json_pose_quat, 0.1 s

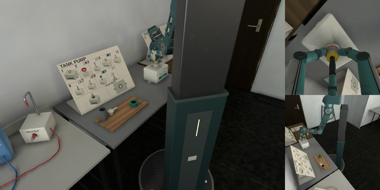R 534 8 147, 0 0 -100, -86 50 0, 36, tips 0 -27 152, 22 13 151, -23 13 152. Base. Camera -737 350 692, 83 -15 -54, -20 -98 -3
{"arm": {"position": [0.534, 0.008, 0.147], "rotation": [0.001, 0.499, -0.867, -0.001], "gripper": 0.036, "thumb": [0.000, -0.027, 0.152], "index": [0.022, 0.013, 0.151], "middle": [-0.023, 0.013, 0.152]}, "base": [0.000, 0.000, 0.000]}

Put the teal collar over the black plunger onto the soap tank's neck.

{"arm": {"position": [0.535, 0.008, 0.155], "gripper": 0.039, "thumb": [0.000, -0.028, 0.152], "index": [0.024, 0.013, 0.152], "middle": [-0.024, 0.014, 0.152]}, "base": [0.000, 0.000, -0.001]}
